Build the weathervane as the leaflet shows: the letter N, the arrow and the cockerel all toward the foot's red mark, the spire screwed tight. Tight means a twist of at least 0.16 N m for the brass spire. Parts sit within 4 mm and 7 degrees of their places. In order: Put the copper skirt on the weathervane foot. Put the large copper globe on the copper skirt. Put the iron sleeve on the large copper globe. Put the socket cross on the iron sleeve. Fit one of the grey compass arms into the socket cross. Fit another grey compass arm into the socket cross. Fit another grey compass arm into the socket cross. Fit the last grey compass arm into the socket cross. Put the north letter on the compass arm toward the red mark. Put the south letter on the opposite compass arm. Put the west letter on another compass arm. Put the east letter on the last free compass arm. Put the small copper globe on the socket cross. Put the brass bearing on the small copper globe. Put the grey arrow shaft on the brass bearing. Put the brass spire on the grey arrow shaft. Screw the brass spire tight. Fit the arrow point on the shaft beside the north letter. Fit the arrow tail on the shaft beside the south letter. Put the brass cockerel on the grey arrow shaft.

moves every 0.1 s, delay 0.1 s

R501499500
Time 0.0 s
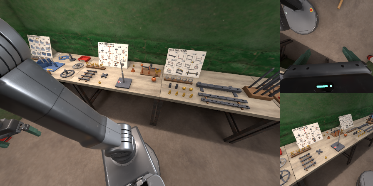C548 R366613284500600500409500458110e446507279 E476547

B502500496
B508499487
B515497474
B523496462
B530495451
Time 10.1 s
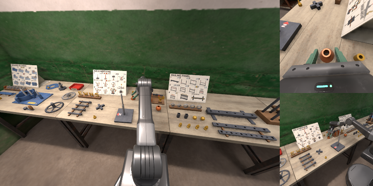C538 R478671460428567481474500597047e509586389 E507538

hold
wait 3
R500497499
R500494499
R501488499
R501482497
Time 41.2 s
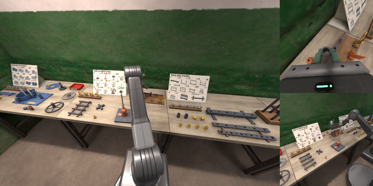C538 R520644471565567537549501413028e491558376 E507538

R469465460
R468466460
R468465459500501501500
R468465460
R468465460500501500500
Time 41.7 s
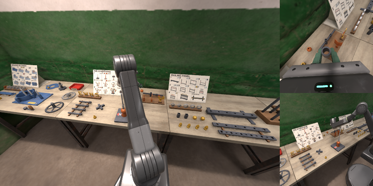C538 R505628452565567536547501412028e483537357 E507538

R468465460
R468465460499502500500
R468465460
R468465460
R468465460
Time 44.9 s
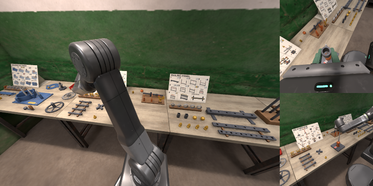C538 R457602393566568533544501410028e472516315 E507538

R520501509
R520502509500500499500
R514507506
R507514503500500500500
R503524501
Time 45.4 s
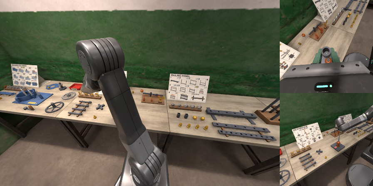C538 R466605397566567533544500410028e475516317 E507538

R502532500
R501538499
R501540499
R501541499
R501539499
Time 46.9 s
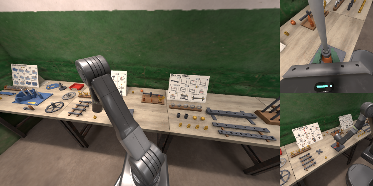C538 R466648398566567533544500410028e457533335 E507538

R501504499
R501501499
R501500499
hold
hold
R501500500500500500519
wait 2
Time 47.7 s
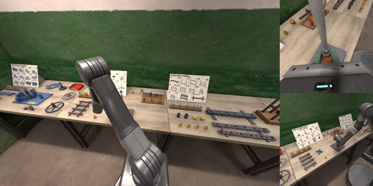C538 R466650398566567533544500410028e456535337 E507538

hold
hold
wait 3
R498496498
R495493496
R490488493
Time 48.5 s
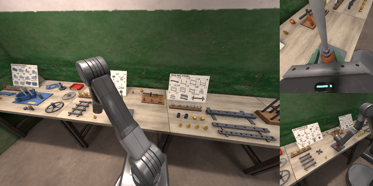C538 R466649398566567533544500410047e456535336 E507538

R486482492
R486472492
R490466494
R495471496
R499480499
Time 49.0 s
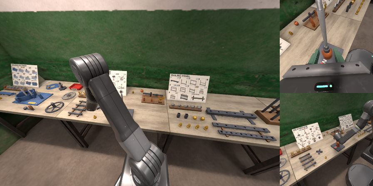C538 R460638394566567533544500410047e458529329 E507538

R500490500
hold
R501499499
hold
hold
B501506500
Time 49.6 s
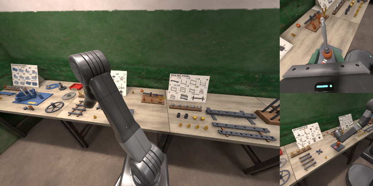C538 R459632394566567533544500410047e460526326 E507538

B502517500
B504529499
B506539499
B507547498
B508555498
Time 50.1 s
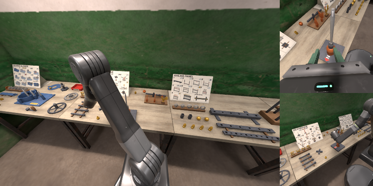C538 R459632394566567533544500410047e457527327 E507538

B508560498
B509563498
B509564498
B509563498
B508559498
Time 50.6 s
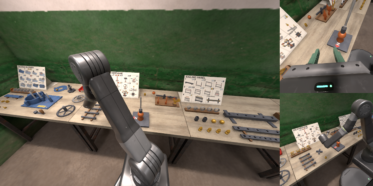C538 R459632394566567533544500410047e460527326 E507538

B508553498
B507546499
B505536499
B503526499
B502514499
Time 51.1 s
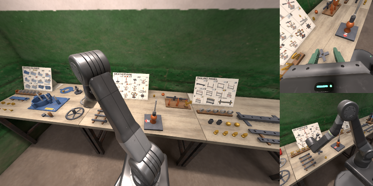C538 R459632394566567533544500410047e459526326 E507538

hold
hold
hold
hold
hold
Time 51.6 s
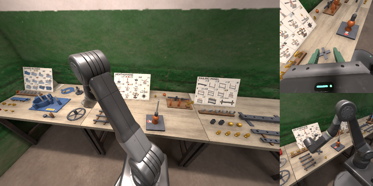C538 R459632394566567533544500410047e460526326 E507538

hold
hold
R502505501500499500540
R503513502500497500540
R505525505500493501540
R508535508500491501540
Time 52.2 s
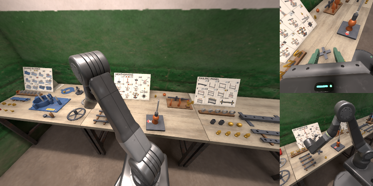C538 R459634394566567533545500411047e459528328 E507538

R509541510499489501533
R508544511499488501500
R508539509500490502500
R506532507500492502500
R505523505499493501500
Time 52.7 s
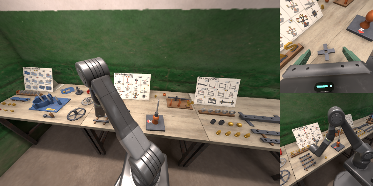C538 R463657400557569545562500422110e455537338 E507538

R503516503499495500500
R502508501
R501503500501499501500
hold
hold
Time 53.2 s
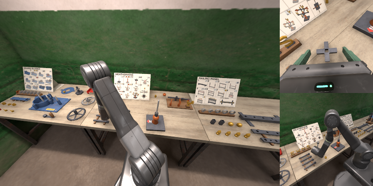C538 R465665402553569549568500426110e454541343 E507538

hold
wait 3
R502502500
R503506501
R504511503
R505515504
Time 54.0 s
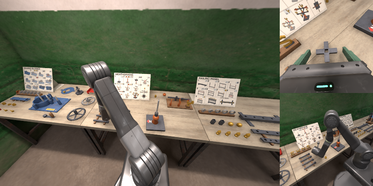C538 R465667402553569549568500427110e454542345 E507538

R506518505
R506519505
R505514503499500500500
R503508501
hold
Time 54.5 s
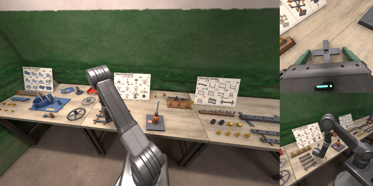C538 R468675405553570548568500426110e453549351 E507538

hold
R501499499501500500464
hold
hold
hold
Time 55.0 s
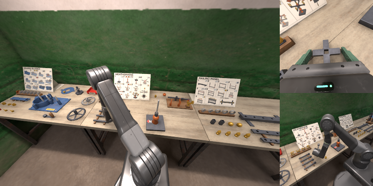C538 R468676405553569549568500426091e453550352 E507538

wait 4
R501497500
R501493500
R501487499
R502481498500500500500
R508472497500502500500
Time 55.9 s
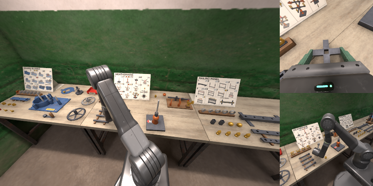C538 R468674405553569549568500426090e454548350 E507538

R516466495500505500500
R526460492500508500500
R533456489500510500500
R537454489501511499500
R538454488501512499500
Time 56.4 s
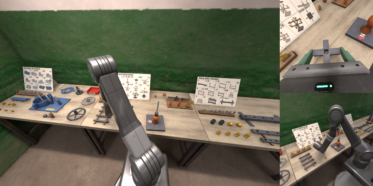C538 R478655402557570542559500420090e464533342 E507538

R537453488500512499500
R537453488500512499500
R538454488500512499500
R538454489500511500500
R537453489500511500500
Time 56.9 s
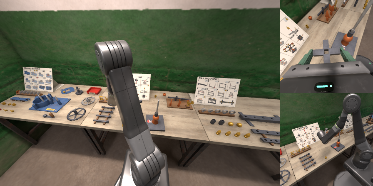C538 R499630396566570529540499408090e482518328 E507538

R537453488501512499500
R537453488501512499500
R537453489500511499500
R537454489500511499500
R536458489500512499500
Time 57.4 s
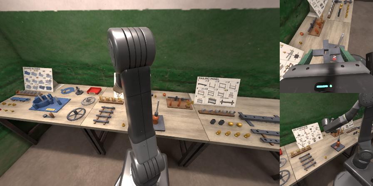C538 R519606390570570514520500402090e497509312 E507538

R535473489500511499500
R533490490500510499500
R528506492500509499500
R523516493500507499500
R517517495500505499500
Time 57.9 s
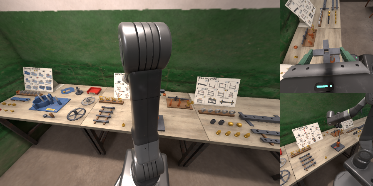C538 R537596385572570500500499400090e503508307 E507538

R511512496500504499500
R506506497
R503502499
R501500499
hold
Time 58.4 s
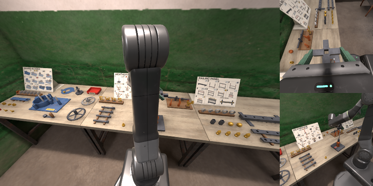C538 R543602383572569496495499400090e503509311 E507538

hold
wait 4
R498499497
R495499494
R491499490
R488501487
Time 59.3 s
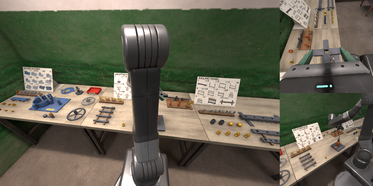C538 R542602382572569496495499400090e503509311 E507538

R488505488501500500500
R492510490
R496519495
R499528498
R500536500
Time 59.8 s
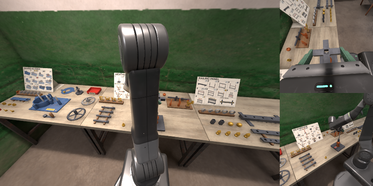C538 R537607377572569496495500400090e502508310 E507538

R500541499
R500543499
R500541500
R500534499
R499526499
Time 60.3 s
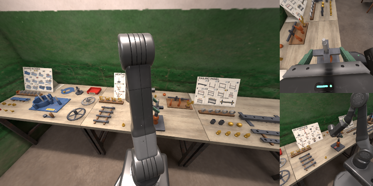C538 R537630377572569496495500400090e497515328 E507538

R499518499
R500512499
R500509499500500501500
R500506499
R500503499
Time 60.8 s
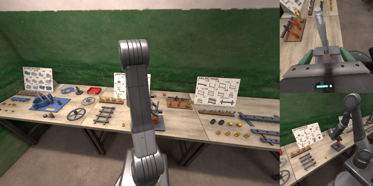C538 R537640377572569496494500400090e495520337 E507538

R500501499
hold
hold
R500500499500500500518
hold
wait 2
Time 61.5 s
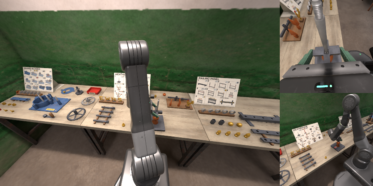C538 R537642377572569496494500400090e495520338 E507538

hold
hold
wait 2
R497497500
R494493500
R488488500500501500500
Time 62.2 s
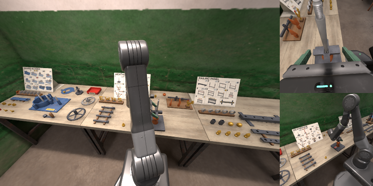C538 R536641377572569496494500400108e495520338 E507538

R482485501500503500460
R476490503501510500460
R471497505500517500460
R468503507500523501500
R466507508500528501500
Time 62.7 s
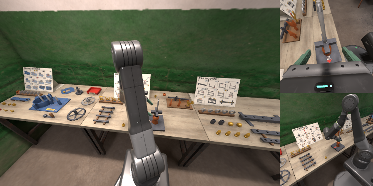C538 R523637379570570483476500403102e490520336 E507538

R466509508500529501460
R466510508500529501470
R466509508500529501500
R465509509500529501500
R465509509501529501500
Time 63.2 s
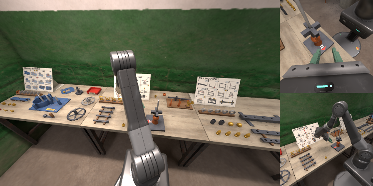C538 R504642384550571449429500430040e483531350 E507538

R465509509501529500500
R465509510500529500500
R464509511500530501500
R464509511501530501500
R465508511501529500500
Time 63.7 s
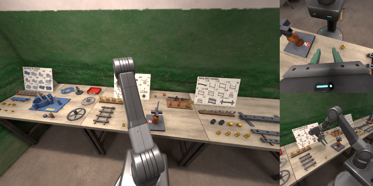C538 R486646389520571432404500472040e481542361 E507538

R465508512501529500500
R464509513501530501500
R464509514502530501500
R465509515502530500500
R465509515501530500500
